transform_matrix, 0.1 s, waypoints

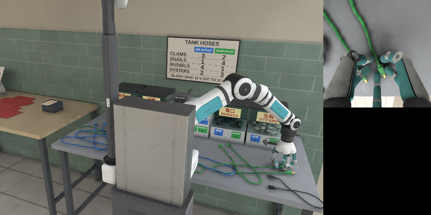R 502 -491 19, 0 0 -100, 60 -80 0, 39, tips 0 -27 146, 25 -8 145, 16 22 145, -16 22 145, -24 -8 146. Base. Camera -824 -307 751, 88 34 -34, 37 -93 2
matrix: 0.800 0.600 0.004 0.502 0.600 -0.800 0.001 -0.491 0.004 0.002 -1.000 0.019; gripper: 0.039; thumb: 0.000 -0.027 0.146; index: 0.025 -0.008 0.145; middle: 0.016 0.022 0.145; ring: -0.016 0.022 0.145; little: -0.024 -0.008 0.146
base: 0.000 0.000 0.000

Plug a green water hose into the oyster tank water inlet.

matrix: 0.798 0.602 0.004 0.502 0.602 -0.798 -0.001 -0.491 0.002 0.003 -1.000 0.011; gripper: 0.028; thumb: 0.000 -0.021 0.144; index: 0.017 -0.006 0.142; middle: 0.012 0.016 0.143; ring: -0.011 0.015 0.142; little: -0.017 -0.006 0.142
base: 0.000 0.000 -0.001
